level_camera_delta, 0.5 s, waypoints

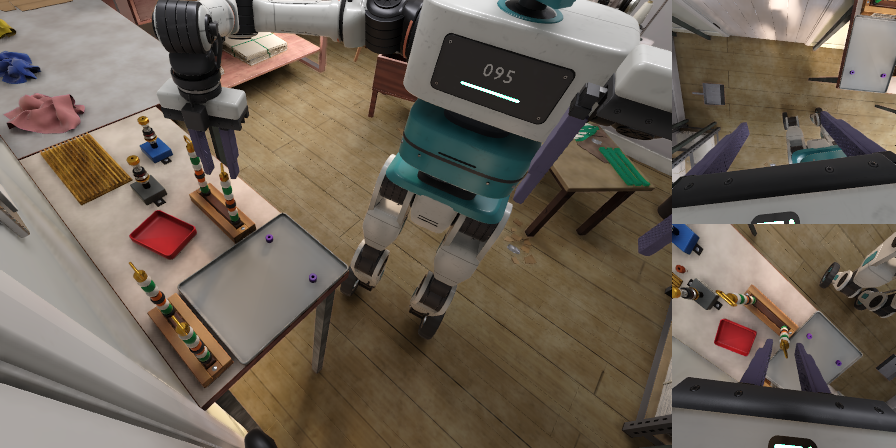R -189 468 485, 0 100 0, 99 0 -17, 40. L 308 274 241, 0 100 0, -87 0 49, 128. Base. Camera 667, 6 79 61, 100 -8 0

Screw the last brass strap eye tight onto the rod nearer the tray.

R500499500500500500460 L501500500 B500500500
